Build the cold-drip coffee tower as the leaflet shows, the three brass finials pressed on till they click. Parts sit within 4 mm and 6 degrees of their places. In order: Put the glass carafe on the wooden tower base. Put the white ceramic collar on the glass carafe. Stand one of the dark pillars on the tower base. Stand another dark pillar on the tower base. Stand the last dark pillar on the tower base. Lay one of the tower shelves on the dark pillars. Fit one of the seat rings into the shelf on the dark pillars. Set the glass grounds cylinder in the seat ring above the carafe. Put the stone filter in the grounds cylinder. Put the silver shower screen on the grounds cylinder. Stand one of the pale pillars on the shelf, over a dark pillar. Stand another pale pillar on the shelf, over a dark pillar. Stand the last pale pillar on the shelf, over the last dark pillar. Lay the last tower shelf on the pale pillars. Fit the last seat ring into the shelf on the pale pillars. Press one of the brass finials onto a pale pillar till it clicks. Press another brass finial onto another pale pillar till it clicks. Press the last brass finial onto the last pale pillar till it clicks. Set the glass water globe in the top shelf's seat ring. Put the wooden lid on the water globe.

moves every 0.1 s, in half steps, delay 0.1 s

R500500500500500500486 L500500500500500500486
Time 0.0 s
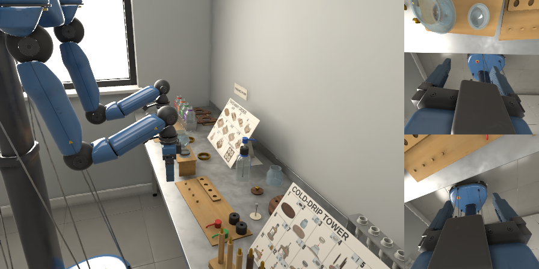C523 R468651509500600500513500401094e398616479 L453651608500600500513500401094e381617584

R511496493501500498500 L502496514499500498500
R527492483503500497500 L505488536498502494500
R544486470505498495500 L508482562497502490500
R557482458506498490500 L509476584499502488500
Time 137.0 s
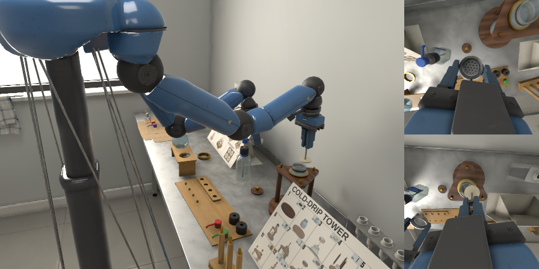C523 R598627518506600503551500414012e526589479 L558636551526597500497501400057e473618549

R491518515501496502500
hold
hold
R500498500
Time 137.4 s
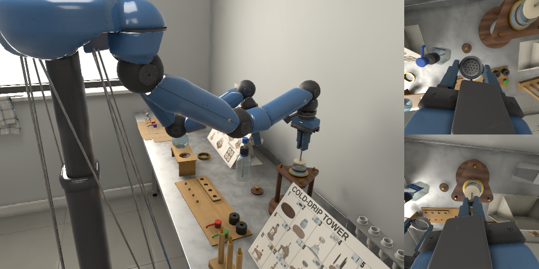C523 R597630521504600503554500416012e526588481 L558636551526597500497501400057e473618549

hold
R500500500
R497510495
R496522491
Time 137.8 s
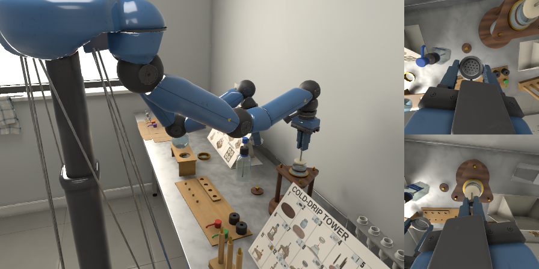C523 R597631521504600503554500416012e526588481 L558636551526597500497501400057e473618549

R498524494
R499522498
R498530499
R498544499
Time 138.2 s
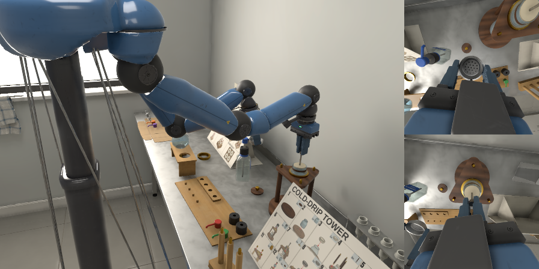C523 R596635520504600503554500416012e525590480 L558636551526597500497501400057e473618549

R500552500
R500554500499500502500
R500554500
R500552500
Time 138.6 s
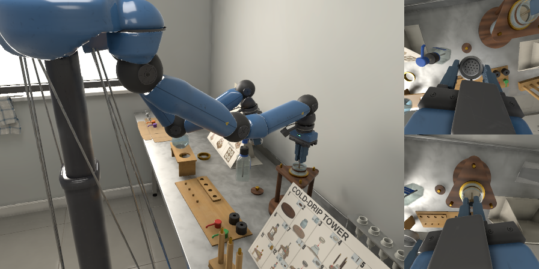C523 R596645520504600503553500416012e524591480 L558636551526597500497501400057e473618549

R500546500
R500540500
R500534500
R500526500
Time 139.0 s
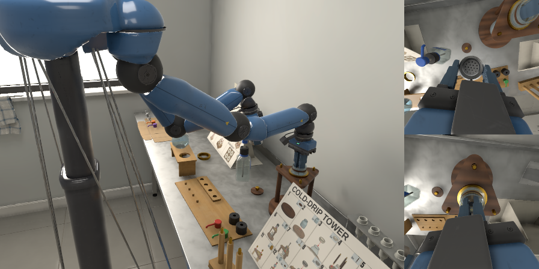C523 R596653520504600503554500416012e524591480 L558636551526597500497501400057e473618549

R500522500
R498526499
R498528499
hold
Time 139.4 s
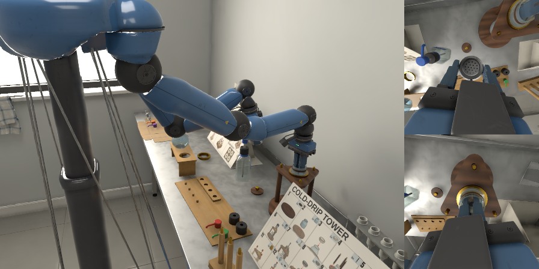C523 R596653520505600503554500416012e525590480 L557636551526596500497501400057e473618549

hold
R498514499
R498504499501500502510
R500500500501500502505
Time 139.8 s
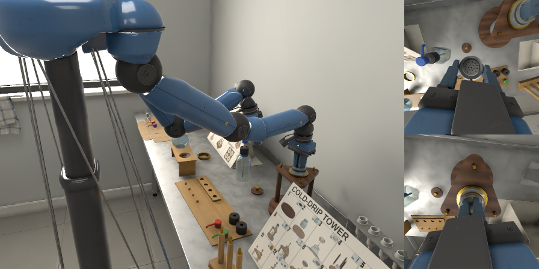C523 R596653520504600503554500416012e524591480 L558636551526597500497501400057e473618549

hold
hold
R498496499
R498480501
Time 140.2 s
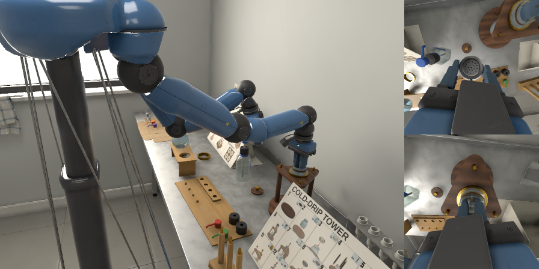C523 R596654520504600503554501416017e524592480 L558636551526597500497501400057e473618549

R500466500
R503456497501504496500
R508448490504508491518
R505448480506514484500
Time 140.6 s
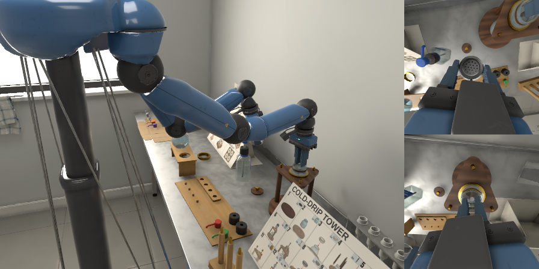C523 R597646519506600504552500414017e523592479 L558636551526597500497501400057e473618549

R500450467507522478500 L501498496
R487458456507526478500 L510498481500504500500
R474466449509528479500 L523498463500508500500
R462476442510528481500 L547500449499512498500
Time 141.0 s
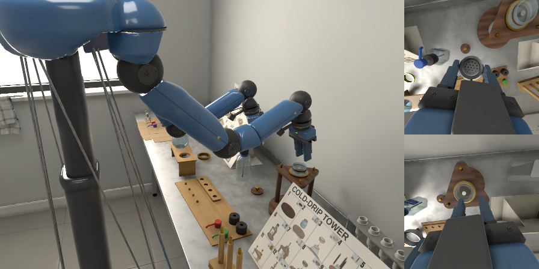C523 R596635512523597507537498407035e516603474 L560636548526597499495500400057e474618548

R452484434508530483500 L566502444499512498500
R443492430509530485500 L578502443500512500500
R434496428507530488500 L581500446500510500500
R428502428506530490500 L581500446499508498500
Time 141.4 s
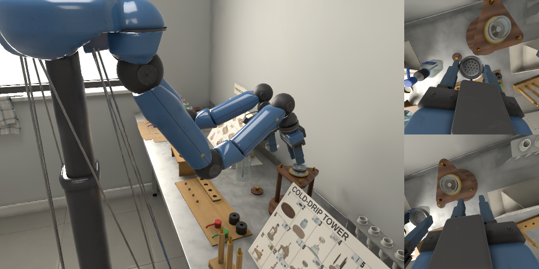C523 R584632497537593507515501401035e502616465 L575637536525597497486501401057e484611544

R424506431506530492500 L581502446499508498500
R420512432505528495500 L577506445500508500500
R418516432505528497500 L571512447498508501500
R419518436504526499500 L548522463498506499500
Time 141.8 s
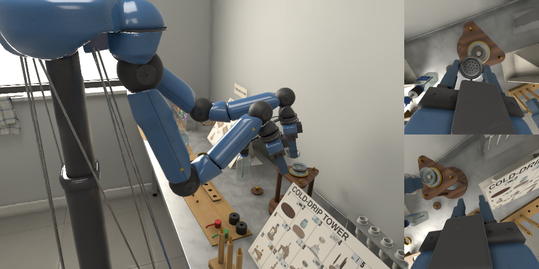C523 R567633482543590502493506400035e484626456 L592638524524597495480500402057e498596538

R420520438502526499500 L526528479
R416522439502526499500 L510520491
R415524442501524502500
R415528442499524504500
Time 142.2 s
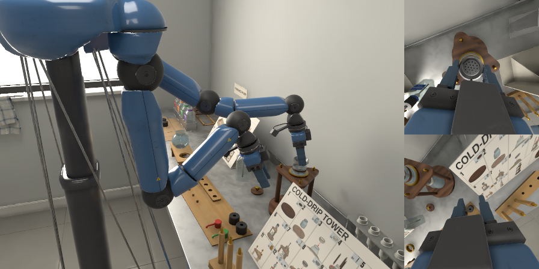C523 R549638468544590496474509404035e465630447 L598643519525597494478500403057e504588536

R415532443500522506500
R418536445498520507500
R418540447496518507500
R420544453494514508500
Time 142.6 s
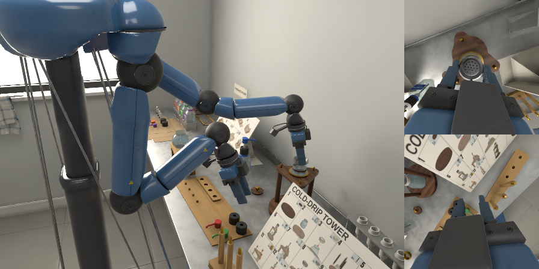C523 R530645456539592488458506409035e444629439 L597643520525597494478500402057e504588536

R425548457494510508500
R443542469495506505500
R460534481497502503500
R479518491
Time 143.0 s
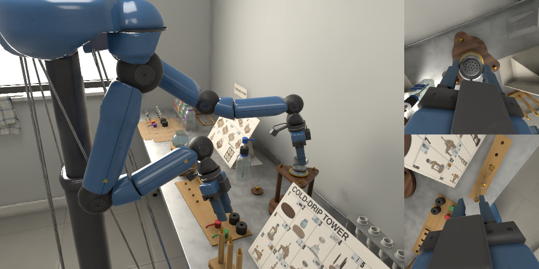C523 R516655448533593482452501412035e425623432 L597643520525597494478500402057e504588536

hold
hold
R502500501
R501502502 L498500501
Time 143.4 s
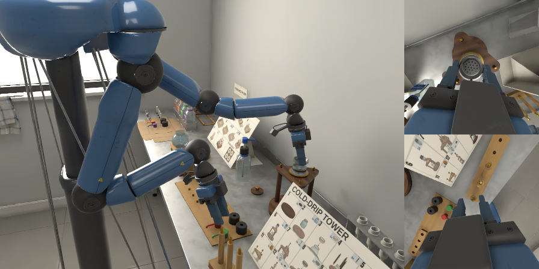C523 R514656447533593482452500412035e422621430 L598643520525597494478500402057e504588536

R502518499501498502500 L496508499502500499500
R503534497 L495518497504500499500
R503542497 L497520497
R499544498 L499518498
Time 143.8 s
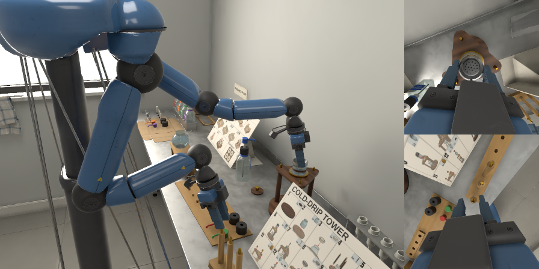C523 R515661447532593483453500412035e422621431 L597646519525597496478501402057e503589535

R500544500 L500510500
R500540500
R498532501
R498524501
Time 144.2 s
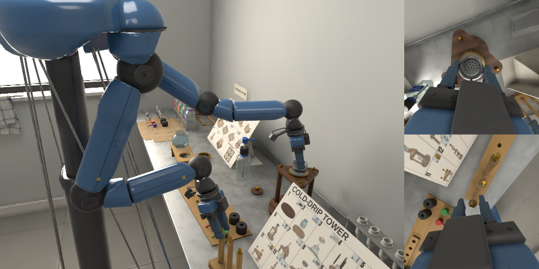C523 R515671447532593483453500412035e420620431 L597647519525597495478501402057e503589535

R500512500
hold
R500500500
R500500500500500500465
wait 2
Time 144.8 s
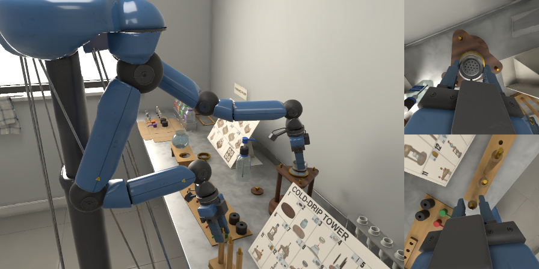C523 R515673447532593483453500412035e420620431 L597647519525597495478501402057e503589535

hold
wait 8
L500500500500500500513
hold
hold
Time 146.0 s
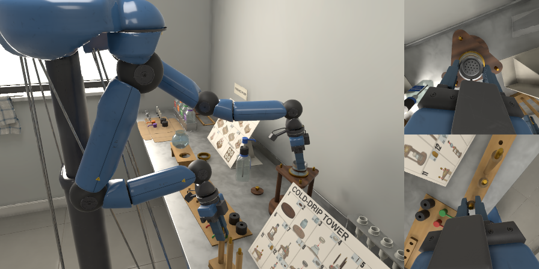C523 R515673447532593483453500412019e420620431 L597647519525597495478501402057e503589535

hold
hold
hold
R498488501 L501488502
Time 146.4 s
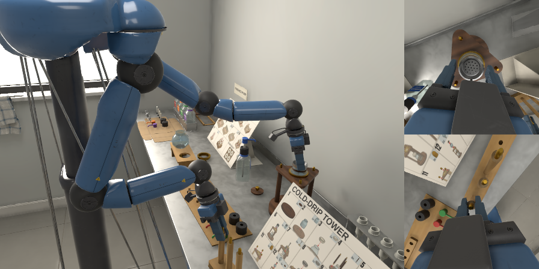C523 R515673447532593483453500412019e420620431 L597648519525597495478501402070e503589535

R498468501 L500468506
R510448506 L503458528500496500478
R529434515 L508462562500490500500
R547430531502496501500 L510472588500484500500
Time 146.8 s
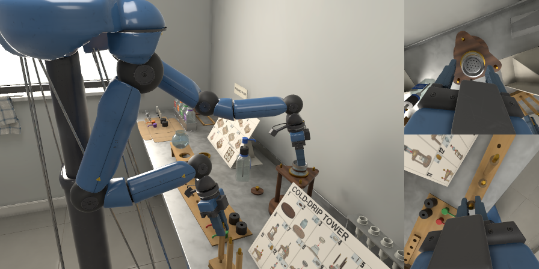C523 R516667447533593483453500412019e421621431 L597642522525597496479501402070e503589536

R560436549502488501500 L510484601500484500500
R567446559502480501500 L508496601500484500500
R570456564503474503500 L502506597500484500500
R571464566502470501500 L499518577500486500500
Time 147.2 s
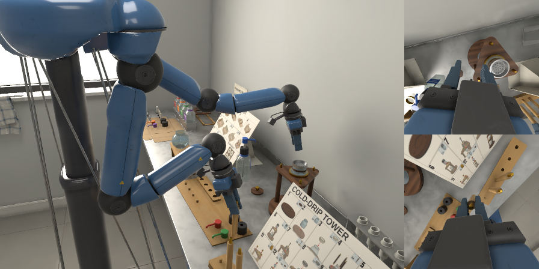C523 R528653457533593487461501408019e440628437 L599638543526597499491501400048e504589546

R573466566500468500500 L498530548500492500500
R575468565500468500500 L498526523501496502500
R575468565500470500500 L498512507
R576468563500472500500 L500502500
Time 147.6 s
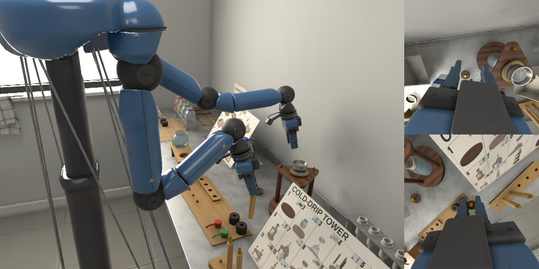C523 R544645472534594495484501401019e461630446 L599643555525597500498501400048e504588551

R578466560500472500500
R579462558500474500500
R578460554499476498500
R579458550499478496500
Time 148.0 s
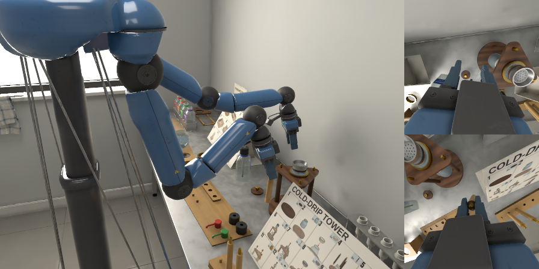C523 R562638485533594502505501400019e482626455 L599644555525597501498501400048e505588551

R580456547499478498500
R581456541499480498500
R581456535499484496500
R572464531501486496500
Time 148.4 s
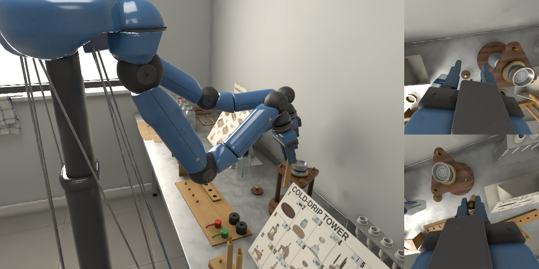C523 R580628496534594507522499402019e500618463 L599644555525597501498501400048e505588551

R556480525503490497500
R535494516501494498500
hold
R500498500
